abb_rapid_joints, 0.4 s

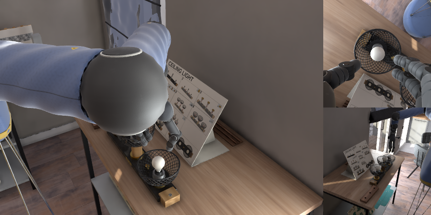R joints 112 66 -118 129 -78 1 31, 563 -396 217, 2 0 -100, -50 86 -1, 63, tips 0 -43 176, 15 42 178, -15 42 178. Torso joints 830. Base. Camera 179 -1085 877, 42 72 -55, 86 -51 -2
MoveAbsJ [112.0,66.0,-118.4,129.2,-77.8,0.6,31.1], vmax, fine, tool0;
g_MoveTo 63.0;
Set_thumb [0.0,-43.4,176.3];
Set_index [15.2,42.1,178.3];
Set_middle [-15.2,42.0,177.9];
Set_torso [829.8];
Set_base [0.0,0.0,0.0];

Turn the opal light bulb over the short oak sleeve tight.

MoveAbsJ [117.7,65.2,-121.6,129.6,-78.2,4.1,31.7], vmax, fine, tool0;
g_MoveTo 63.5;
Set_thumb [0.0,-43.3,176.3];
Set_index [15.2,42.5,178.3];
Set_middle [-15.2,42.1,177.9];
Set_torso [829.0];
